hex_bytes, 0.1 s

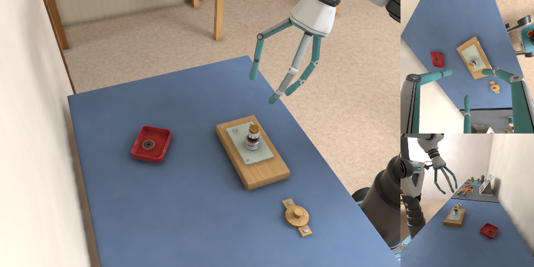R 156 551 625, -37 91 -20, 74 16 -65, 84, tips 0 -49 199, 42 24 199, -42 24 199. Camera 759, 0 75 67, 100 0 0

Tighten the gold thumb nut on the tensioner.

8098067B584976B7FA844800800800800800800800800800
